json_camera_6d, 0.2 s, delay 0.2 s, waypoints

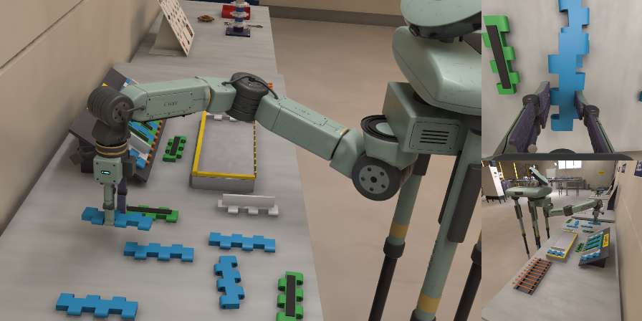R -277 111 1215, -9 88 47, -8 46 -88, 37. Base. Camera 769, 7 -88 -47
{"arm": {"position": [-0.277, 0.111, 1.215], "rotation": [0.993, 0.117, -0.030, -0.081, 0.459, -0.884], "gripper": 0.037}, "base": [0.000, 0.000, 0.000]}

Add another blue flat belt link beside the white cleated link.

{"arm": {"position": [-0.229, 0.050, 1.313], "rotation": [0.993, 0.109, -0.042, -0.088, 0.458, -0.885], "gripper": 0.027}, "base": [0.000, 0.001, 0.000]}
